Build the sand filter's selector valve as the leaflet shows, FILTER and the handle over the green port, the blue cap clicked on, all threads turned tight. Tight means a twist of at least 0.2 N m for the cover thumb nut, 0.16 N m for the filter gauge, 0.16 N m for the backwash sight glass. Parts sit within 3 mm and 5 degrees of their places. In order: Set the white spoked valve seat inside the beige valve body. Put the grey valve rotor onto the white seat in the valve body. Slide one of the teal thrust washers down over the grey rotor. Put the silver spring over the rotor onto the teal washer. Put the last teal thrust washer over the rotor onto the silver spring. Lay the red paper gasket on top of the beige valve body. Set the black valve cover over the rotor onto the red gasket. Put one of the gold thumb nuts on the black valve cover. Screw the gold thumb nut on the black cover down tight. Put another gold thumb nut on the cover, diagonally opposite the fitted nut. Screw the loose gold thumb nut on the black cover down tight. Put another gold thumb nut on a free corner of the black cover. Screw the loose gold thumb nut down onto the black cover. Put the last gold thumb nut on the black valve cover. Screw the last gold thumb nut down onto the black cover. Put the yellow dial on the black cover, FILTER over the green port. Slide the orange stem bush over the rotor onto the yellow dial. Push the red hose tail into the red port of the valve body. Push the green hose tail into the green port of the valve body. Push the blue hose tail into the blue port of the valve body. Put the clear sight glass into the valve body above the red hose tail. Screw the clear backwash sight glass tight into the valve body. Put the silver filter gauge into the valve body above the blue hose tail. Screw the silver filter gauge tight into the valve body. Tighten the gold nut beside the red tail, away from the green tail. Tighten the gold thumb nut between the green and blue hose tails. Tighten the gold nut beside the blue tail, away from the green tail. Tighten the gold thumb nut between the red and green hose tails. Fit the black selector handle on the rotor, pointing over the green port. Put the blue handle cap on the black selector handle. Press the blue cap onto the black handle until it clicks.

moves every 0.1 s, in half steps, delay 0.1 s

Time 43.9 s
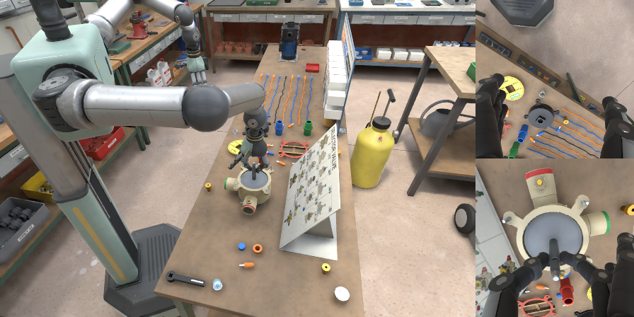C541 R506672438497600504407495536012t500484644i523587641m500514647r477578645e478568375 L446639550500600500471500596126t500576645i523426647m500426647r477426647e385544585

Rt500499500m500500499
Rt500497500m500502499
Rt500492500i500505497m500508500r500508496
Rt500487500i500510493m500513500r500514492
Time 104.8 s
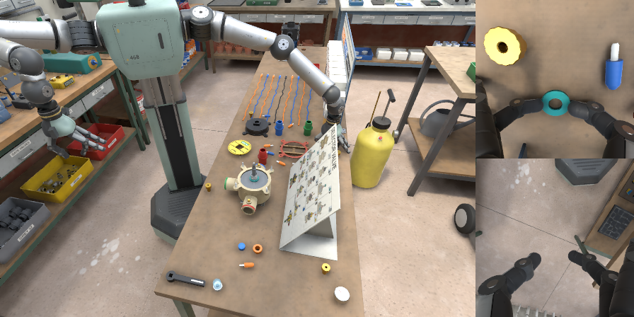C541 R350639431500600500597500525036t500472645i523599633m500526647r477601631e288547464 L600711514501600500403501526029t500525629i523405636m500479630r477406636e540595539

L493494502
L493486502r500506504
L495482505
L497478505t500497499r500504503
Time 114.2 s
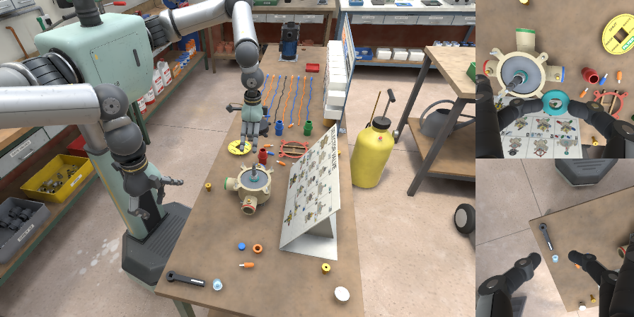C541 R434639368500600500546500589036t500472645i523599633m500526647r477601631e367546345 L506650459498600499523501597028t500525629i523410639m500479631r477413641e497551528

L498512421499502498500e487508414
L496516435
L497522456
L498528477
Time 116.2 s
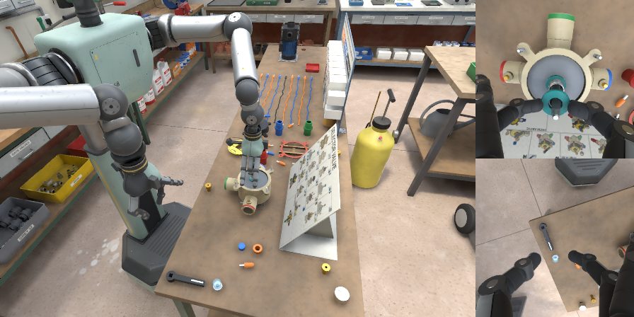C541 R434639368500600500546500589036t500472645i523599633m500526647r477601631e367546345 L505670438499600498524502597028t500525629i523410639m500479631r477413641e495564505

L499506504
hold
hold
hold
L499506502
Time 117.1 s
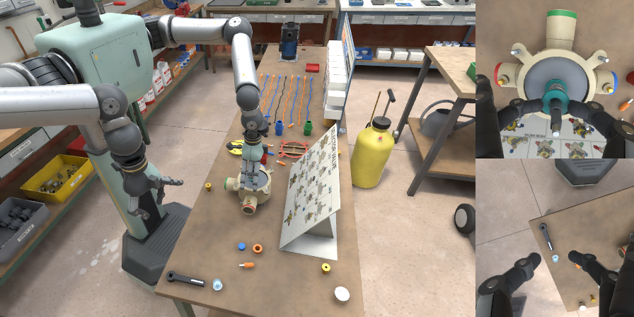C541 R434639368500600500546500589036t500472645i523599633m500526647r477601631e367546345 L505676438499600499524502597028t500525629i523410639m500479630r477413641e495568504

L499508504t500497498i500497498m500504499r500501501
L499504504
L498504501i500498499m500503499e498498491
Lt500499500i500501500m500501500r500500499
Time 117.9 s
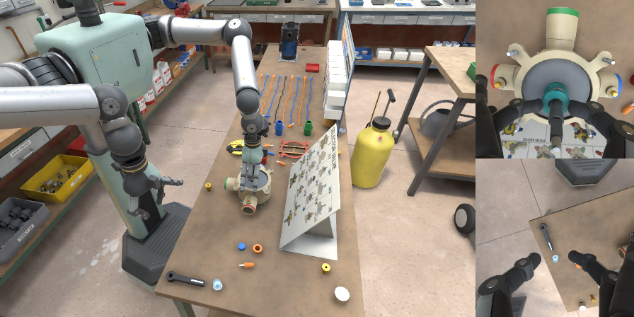C541 R434639368500600500546500589036t500472645i523599633m500526647r477601631e367546345 L504678438499600498524502597029t500525629i523409639m500478630r477413641e495569503

Lt500504500m500496500
Lt500507500i500497497m500493500r500495497
Lt500505500i500493494r500490493
Li500492494r500488492
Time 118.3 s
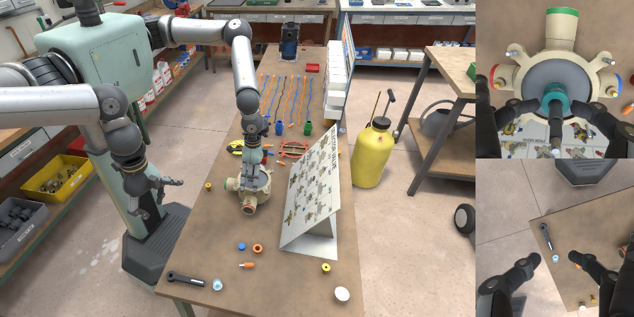C541 R434639368500600500546500589036t500472645i523599633m500526647r477601631e367546345 L505678438499600498524502597038t500530629i523409638m500473631r477411639e495569503

Li500491493r500489492
Li500494495
Li500497497r500497497
Li500497497r500498498
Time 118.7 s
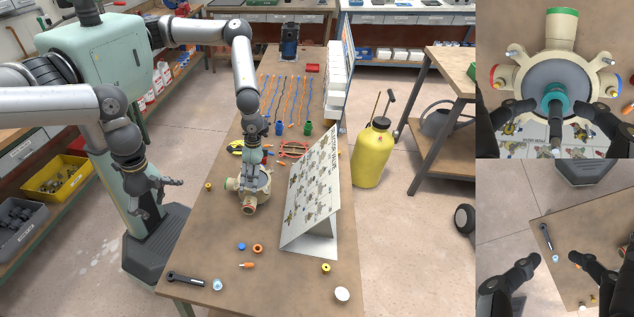C541 R434639368500600500546500589036t500472645i523599633m500526647r477601631e367546345 L505678438499600498524502597044t500532629i523401632m500470631r477399631e495569503

hold
Lr500496497
hold
Lr500498498
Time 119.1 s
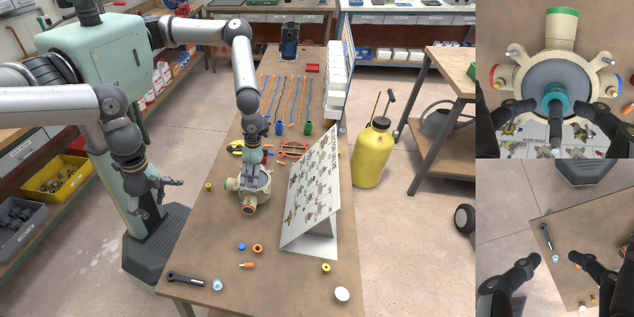C541 R434639368500600500546500589036t500472645i523599633m500526647r477601631e367546345 L505678438499600498524502597044t500532629i523401632m500470631r477399630e495569503

hold
hold
L499480502
L499460502
L499436502
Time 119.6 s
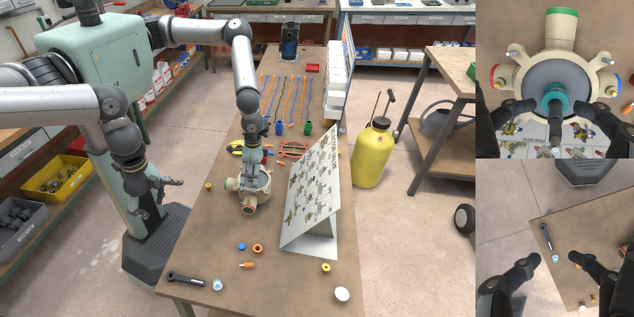C541 R434639368500600500546500589036t500472645i523599633m500526647r477601631e367546345 L505677438499600499524502597044t500532629i523401632m500470631r477398629e495568503

L497424503
L497416503
L497422503
L499450504
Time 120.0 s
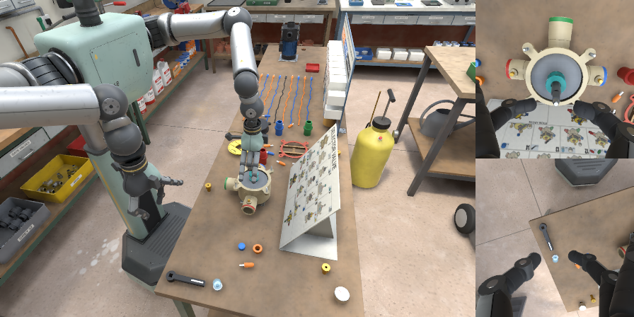C541 R434639368500600500546500589036t500472645i523599633m500526647r477601631e367546345 L504662438499600498524502597044t500532629i523401632m500470631r477398629e495559507

hold
hold
hold
hold
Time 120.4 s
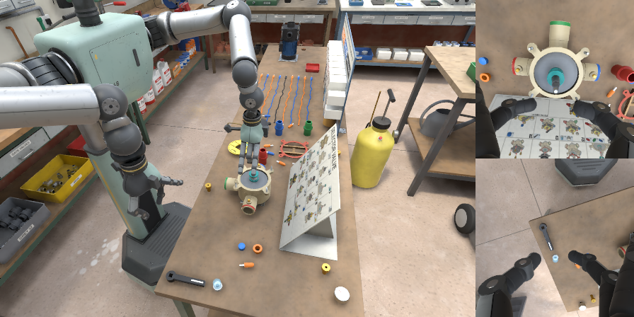C541 R434639368500600500546500589036t500472645i523599633m500526647r477601631e367546345 L504656438499600498524502597044t500532629i523401632m500470631r477398629e495556508

hold
Lt500503502m500497502
Lt500519508m500480509
Lt500543508m500453509r500500499
Lt500560498m500437498
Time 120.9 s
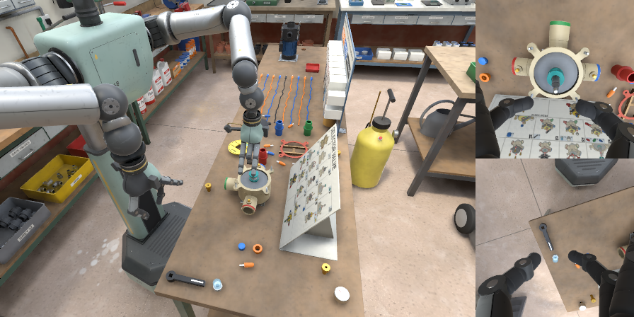C541 R434639368500600500546500589036t500472645i523599633m500526647r477601631e367546345 L504656438499600498524502597061t500540634i523401632m500461637r477398629e495556508

Lt500553490i500496495m500445489
Lt500536487m500468487
Lt500520489
Li500497496
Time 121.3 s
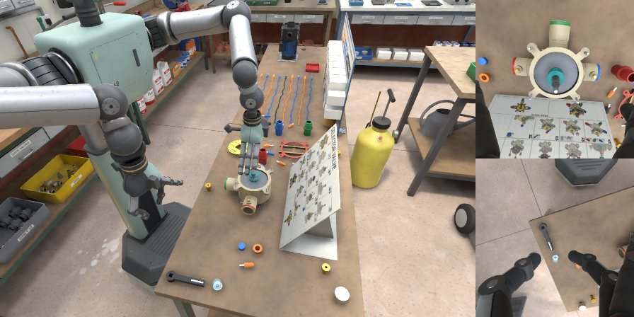C541 R434639368500600500546500589036t500472645i523599633m500526647r477601631e367546345 L504656438499600498524502597126t500596629i523401632m500400630r477398629e495556507

hold
L510498517t500497503i500501499m500504503r500504503e500494506
L529498541t500493507i500505501m500508505r500508505
L545498565t500489509i500508503m500511507r500511507
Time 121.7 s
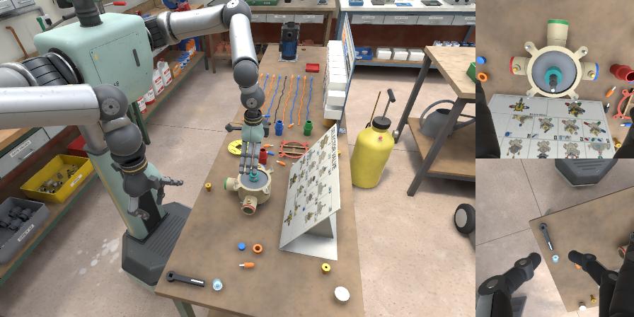C541 R434639368500600500546500589036t500472645i523599633m500526647r477601631e367546345 L506656440499600499524502597126t500601627i523403634m500401631r477400630e495555508

L559498583500498500500t500488510i500508503m500512508r500512508
L565498591t500487509m500511507r500511507
L565498591t500489508i500506504m500507505e507496562
L565500593t500494504i500506504m500506504r500507504e504496557
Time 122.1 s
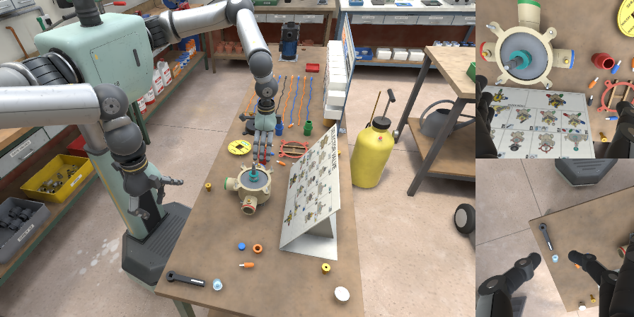C541 R434639369500600500546500589036t500472645i523599633m500526647r477601631e367546345 L519656457499600498523502597126t500589637i523411637m500414639r477413639e497555522

L562502588t500496503i500506504m500504503r500505503e502498548
L564512589502498501500t500500501i500501501m500501501r500499500
L562524586t500492504i500504502m500505502r500503501
L559538583t500498501i500502501m500501500r500500501e505540536
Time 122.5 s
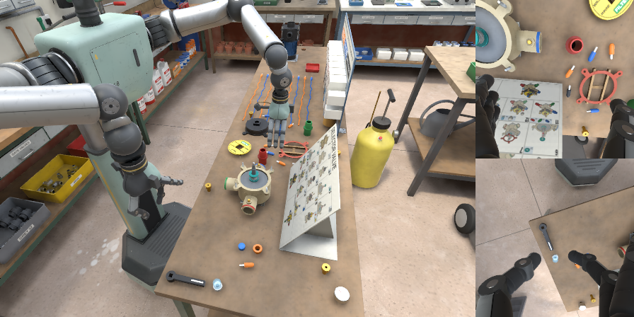C541 R434639368500600500546500589036t500472645i523599633m500526647r477601631e367546345 L533658476499600499523501597126t500585640i523416641m500418642r477417641e498554534

L556550579i500503501r500502501
L555560576501498498500i500501501r500501501e505554520
L552566571i500501501e505558514
L546568568
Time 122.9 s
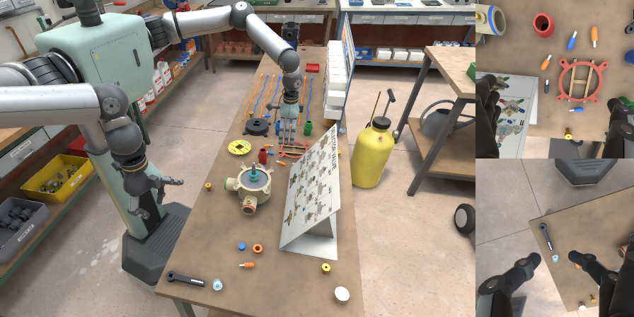C541 R434639369500600500546500589036t500472645i523599633m500526647r477601631e367546345 L546669493499600499522501598126t500582641i523418642m500419642r477419642e499563541

L544566563
L538558551
L528552542e502552484
L520544528
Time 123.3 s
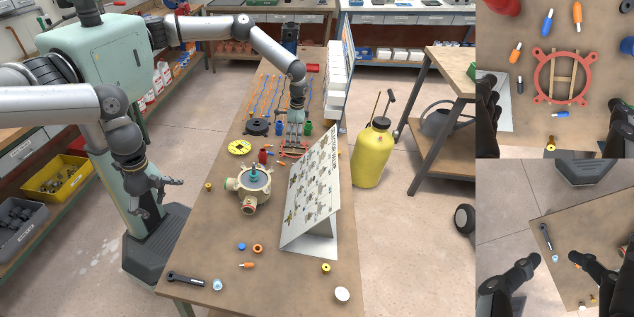C541 R434639369500600500546500589036t500472645i523599633m500526647r477601631e367546345 L555684506499600499522501598126t500582641i523419643m500419642r477419643e499574541

L509540515
L501526504
L498510501
hold
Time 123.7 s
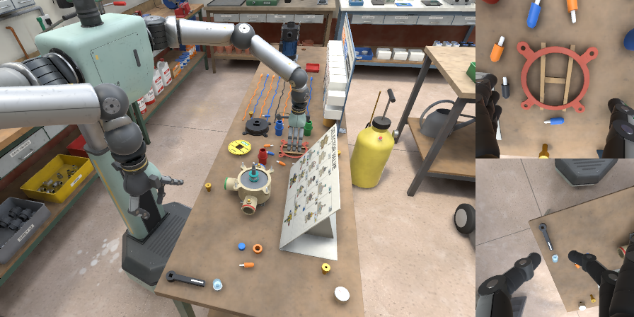C541 R434639369500600500546500589036t500472645i523599633m500526647r477601631e367546345 L557691508499600499522501598126t500582641i523419643m500419642r477419643e499581539

hold
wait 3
L496498499
hold
hold
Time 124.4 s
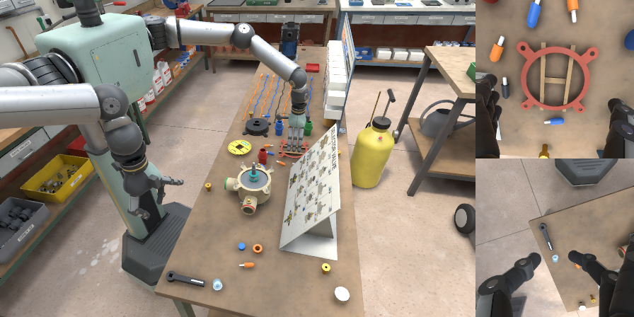C541 R434639369500600500546500589036t500472645i523599633m500526647r477601631e367546345 L557691508499600499522501598126t500582641i523419643m500419642r477419643e499581539

hold
L498516501
L498532501
L498540501
L498540499
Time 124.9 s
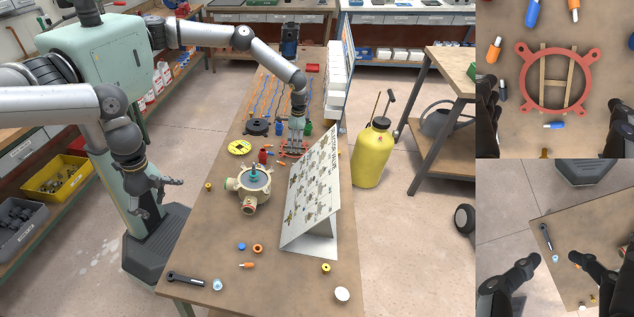C541 R434639369500600500546500589036t500472645i523599633m500526647r477601631e367546345 L557695508499600499521501598126t500582641i523419643m500419642r477419643e499584538

L498542501500502500500
L498538499
L498526501
L498516501501500498500
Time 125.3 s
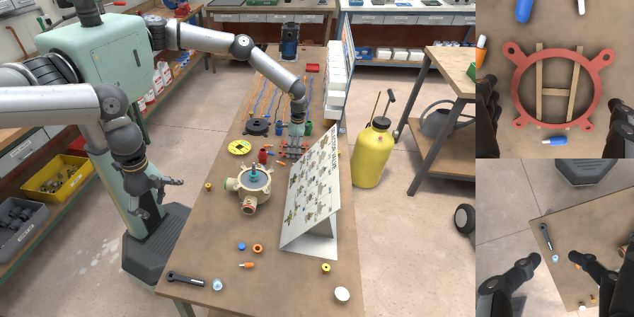C541 R434639369500600500546500589036t500472645i523599633m500526647r477601631e367546345 L557704508499600499522501597126t500582641i523419643m500419642r477419643e498591532

hold
L496500501
hold
Lt500498501i500502501m500500501r500502501
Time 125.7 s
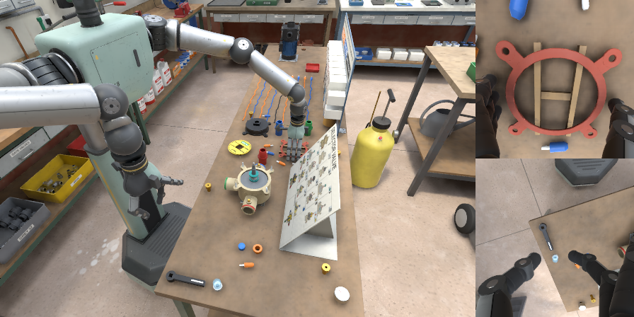C541 R434639369500600500546500589036t500472645i523599633m500526647r477601631e367546345 L557707508499600499522501597126t500582641i523419643m500419642r477419643e497593531

Lt500495503i500505503m500504503r500505503
Lt500492504i500509504m500508504r500508504
Lt500489503i500511503m500511503r500511503
Li500505502m500506502r500505502
Lt500494501i500503501m500503501r500503501
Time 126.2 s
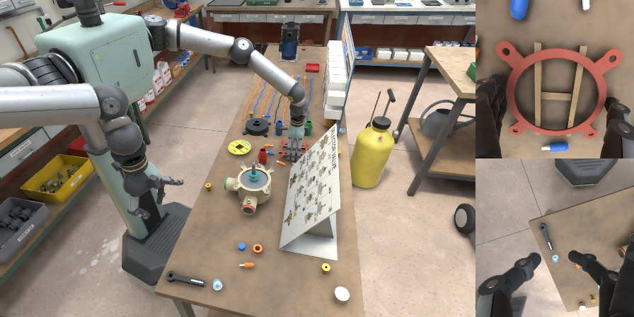C541 R434639368500600500546500589036t500472645i523599633m500526647r477601631e367546345 L557707508499600499522501598126t500576644i523427646m500425646r477426646e497593531

Lt500509497m500503501r500501500
Lt500506499i500503501m500507503r500503501
Lt500501500i500505501m500507502r500505501
Lt500490504i500508501m500509502r500507501
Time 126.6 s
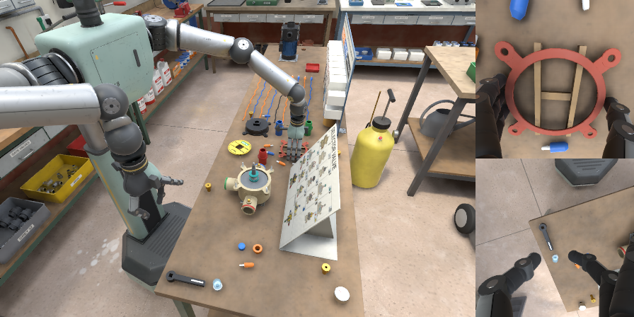C541 R434639369500600500546500589036t500472645i523599633m500526647r477601631e367546345 L557707508499600499522501598126t500578643i523429647m500428646r477430647e497593531

Li500508501m500508501r500508501
Li500506500m500509501
Lt500491504i500505500m500509501r500504500
hold
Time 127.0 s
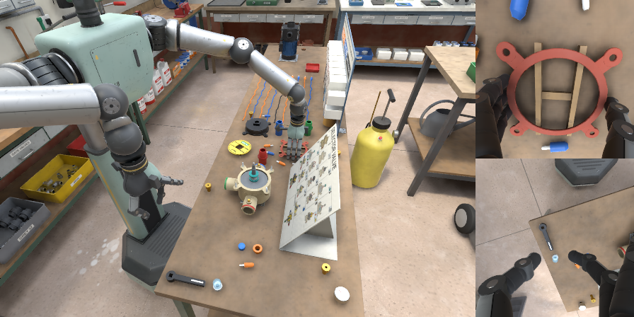C541 R434639369500600500546500589036t500472645i523599633m500526647r477601631e367546345 L557707508499600499522501597126t500577644i523435647m500432647r477436648e497593531

Lr500502500
Li500503501
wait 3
L498492501
L498484501
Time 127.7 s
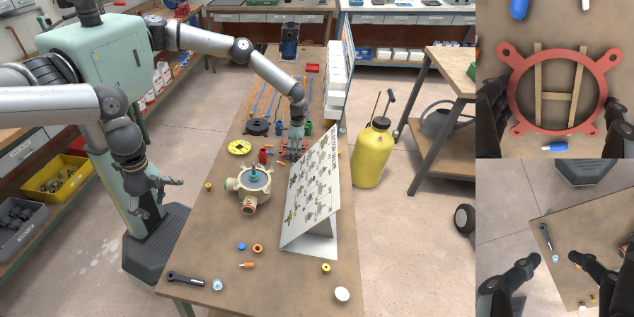C541 R434639368500600500546500589036t500472645i523599633m500526647r477601631e367546345 L557707508499600499522501597126t500577644i523436647m500432646r477436647e497593531

L498480501
L495476503i500505501m500508502r500504501
L496466501t500494502i500500501m500500501r500500501
L496454501t500502498i500493499m500493499r500494499
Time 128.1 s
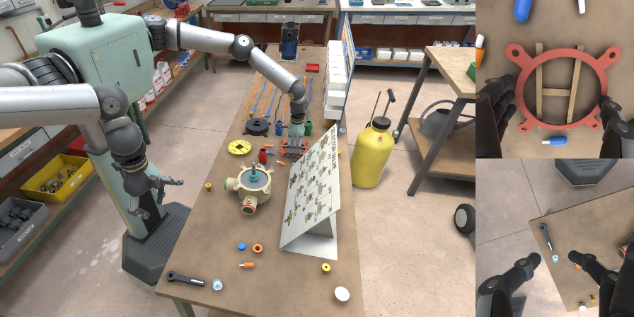C541 R434639368500600500546500589036t500472645i523599633m500526647r477601631e367546345 L557703508500600499522501597113t500569647i523439648m500439648r477438648e498590534

L498448501t500501498
L496450501t500502497
L498468501t500501498i500498499
hold
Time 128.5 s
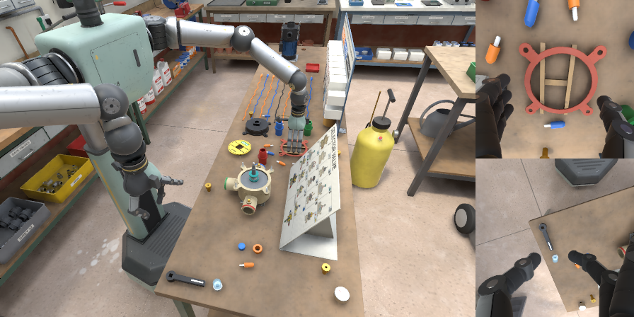C541 R434639369500600500546500589036t500472645i523599633m500526647r477601631e367546345 L557693508500600499522501597118t500569646i523433647m500433647r477433647e499583539

hold
hold
hold
hold
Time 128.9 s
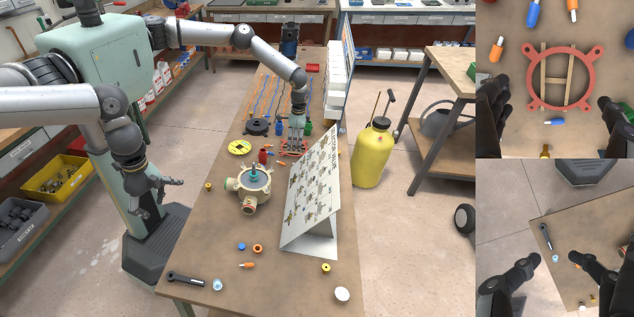C541 R434639368500600500546500589036t500472645i523599633m500526647r477601631e367546345 L557692508499600499522501597119t500569645i523432647m500432647r477433647e499582539

hold
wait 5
L497484510500496500500t500502500i500498500m500498500r500497500
L499474518500492500500t500506500i500494500m500494500r500494500
L500490515t500509498i500491498m500491498r500491498
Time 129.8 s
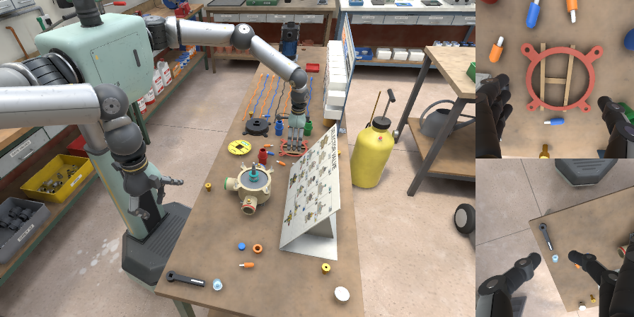C541 R434639368500600500546500589036t500472645i523599633m500526647r477601631e367546345 L557691509499600499521501598120t500570645i523432647m500432647r477432647e499582540

L497514505t500511496i500490496m500490496r500490496
L496518501i500492496m500492496r500492496
hold
hold
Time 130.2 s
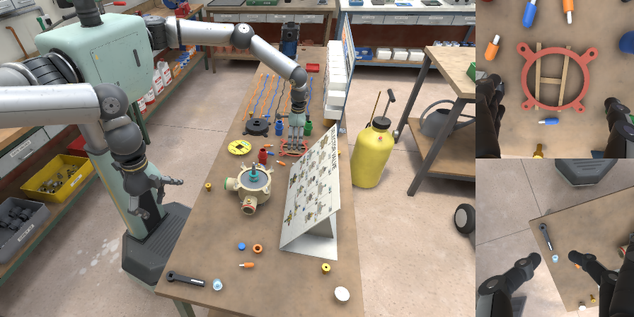C541 R434639369500600500546500589036t500472645i523599633m500526647r477601631e367546345 L557692511499600499519501598126t500579642i523422644m500422644r477422644e499582541

Lt500502499
hold
L498498501
L498512501
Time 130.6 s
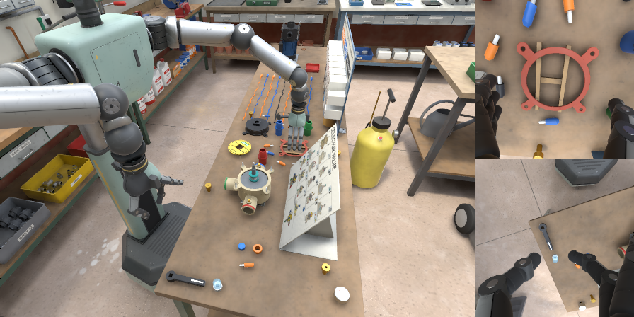C541 R434639369500600500546500589036t500472645i523599633m500526647r477601631e367546345 L557692511499600499519501598126t500582641i523419642m500419642r477419642e499582541

L498530501
L498540501
L498540501
L498538501
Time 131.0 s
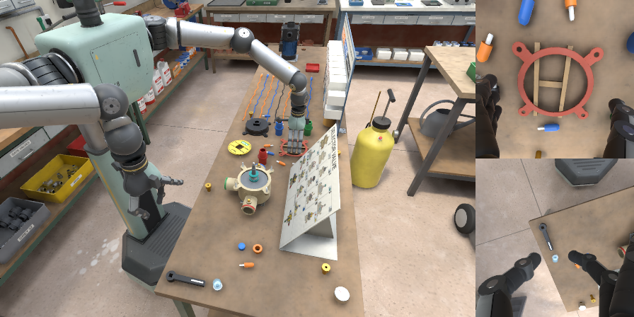C541 R434639369500600500546500589036t500472645i523599633m500526647r477601631e367546345 L557697511499600499519501598126t500583641i523419642m500419642r477419642e498586538

L498538501
L498530501
L498516499
L498506501
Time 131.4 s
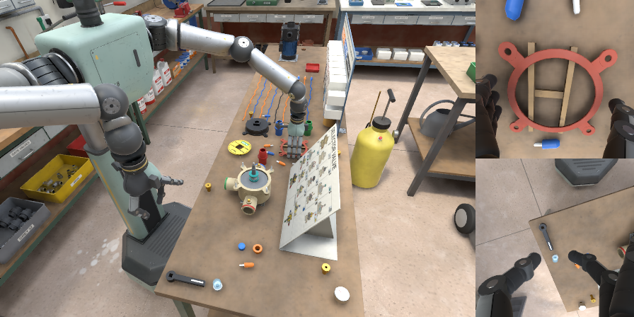C541 R434639369500600500546500589036t500472645i523599633m500526647r477601631e367546345 L558706511499600499519501598126t500583641i523419642m500419642r477419642e497593534

hold
hold
Lt500497502i500502501m500502501r500502501
L496498501t500493504i500505503m500506503r500505503
Lt500490504i500509504m500509504r500508504
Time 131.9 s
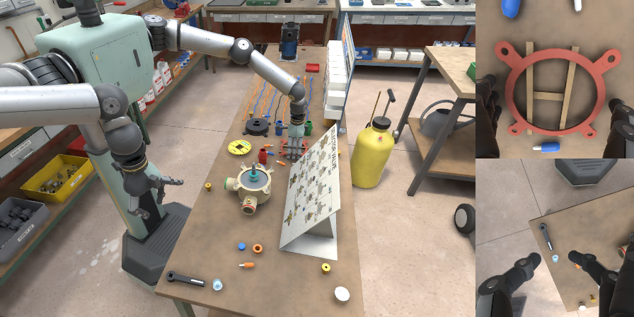C541 R434639369500600500546500589036t500472645i523599633m500526647r477601631e367546345 L558707511499600499519501598126t500583641i523419642m500419642r477419642e497594533

Lt500489503i500511503m500511503r500510503
Lt500495501i500498499m500498499r500499499
Lt500498502i500500501m500500501r500501501
Lt500496503i500500501m500502502r500500501
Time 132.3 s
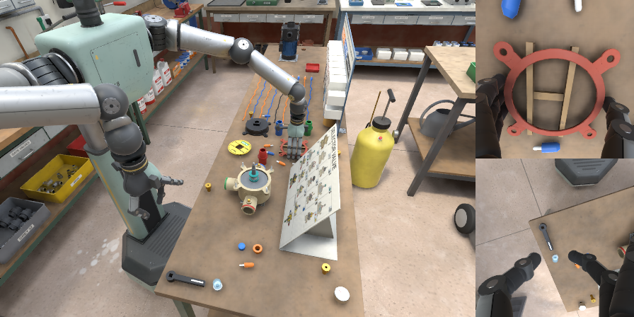C541 R434639369500600500546500589036t500472645i523599633m500526647r477601631e367546345 L558707511499600499519501598126t500573644i523428646m500426645r477428646e497594533

Lt500493504i500506503m500506503r500505503
L498498501
Lt500492503i500505502m500507503r500505502
hold
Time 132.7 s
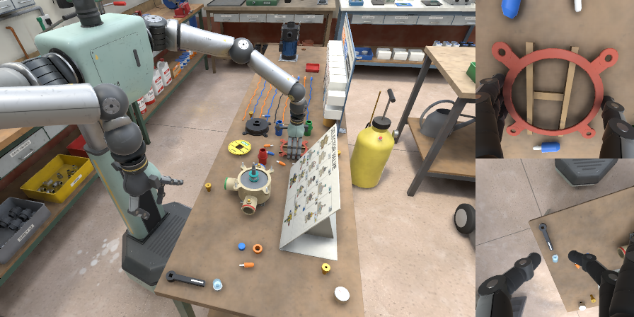C541 R434639369500600500546500589036t500472645i523599633m500526647r477601631e367546345 L558707511499600499519501598126t500572646i523428647m500425646r477429647e497594533

hold
Li500503501
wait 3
L498496501
L496490501
L496482501
L498478501
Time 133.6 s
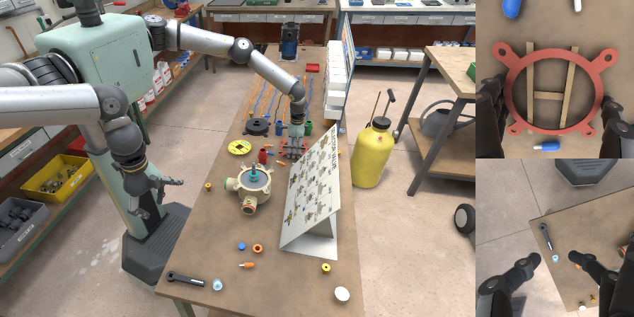C541 R434639368500600500546500589036t500472645i523599633m500526647r477601631e367546345 L558706511499600499519501598126t500572646i523429647m500426646r477430648e497593533

L497474503
L495462503
L496452501
L496448501
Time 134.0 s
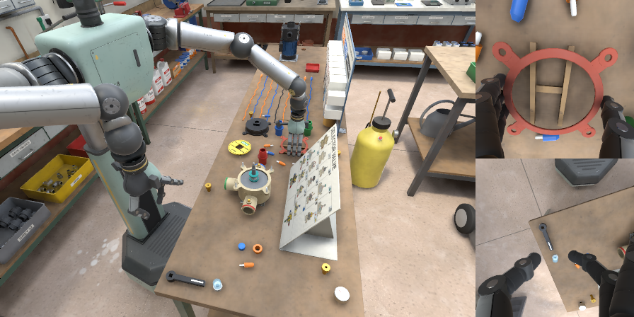C541 R434639369500600500546500589036t500472645i523599633m500526647r477601631e367546345 L558700511500600499519501598126t500572646i523429647m500426646r477430648e498589537

L496454501
L498474501
hold
hold
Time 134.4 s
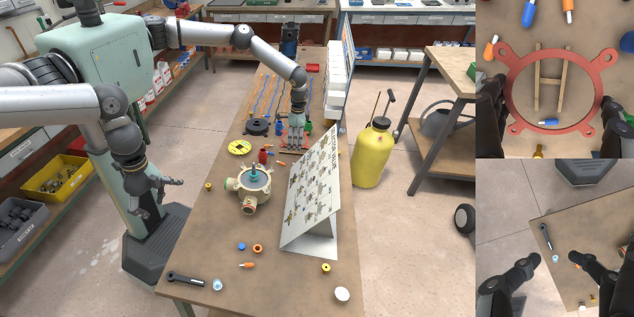C541 R434639369500600500546500589036t500472645i523599633m500526647r477601631e367546345 L557692511500600499519501598126t500572646i523429647m500426646r477430648e499583541

hold
hold
L496480501
L496462501
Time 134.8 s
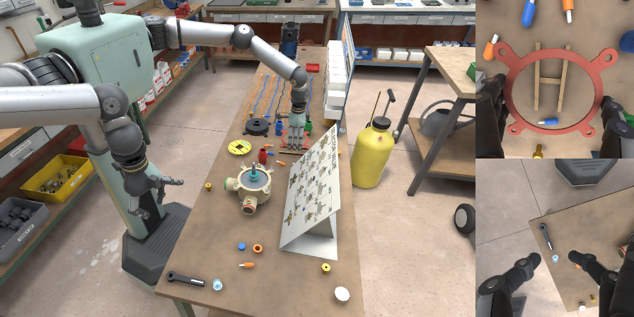C541 R434639369500600500546500589036t500472645i523599633m500526647r477601631e367546345 L558692511499600499519501598126t500572646i523429647m500426646r477430648e499583541

L498462501
L498470501e503478495
L498474499e504482493
L498476499
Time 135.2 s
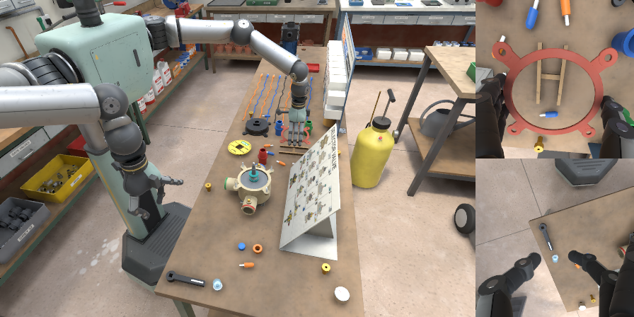C541 R434639369500600500546500589036t500472645i523599633m500526647r477601631e367546345 L557685511499600499519501598126t500572646i523429647m500426646r477430648e499578544

L496486501
hold
hold
hold
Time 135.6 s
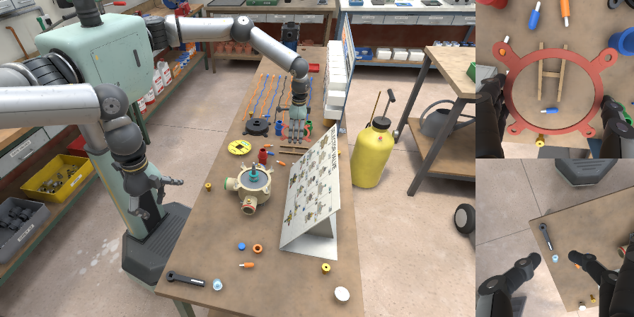C541 R434639369500600500546500589036t500472645i523599633m500526647r477601631e367546345 L557682511500600499519501598126t500572646i523429647m500426646r477430648e499576544

hold
B500499501
B501492506
B503479517
B506465529
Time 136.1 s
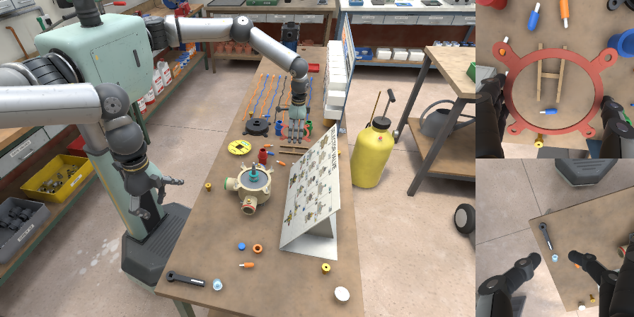C541 R435638368500600500545500589036t500472645i523599633m500526647r477601631e368547344 L557682512499600499518501598126t500572646i523429647m500426646r477430648e498576544

B508453539
B510445544
B510442547
Lt500494501i500504501m500506502r500503501 B510443546
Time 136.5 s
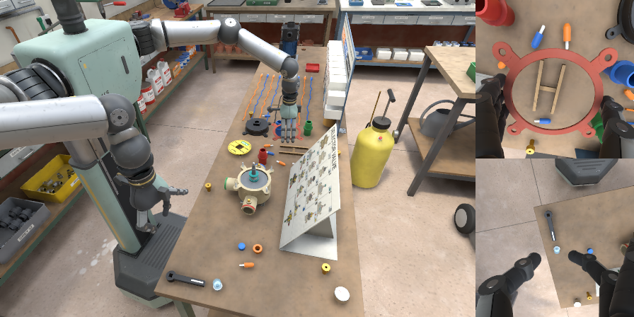C541 R442639355500600500534500594036t500472645i523599633m500526647r477601631e377547327 L546682513500600499506501600126t500572646i523429647m500426646r477430648e486576539

B509450541
B507460534
B504473524
Lt500492503 B502488511
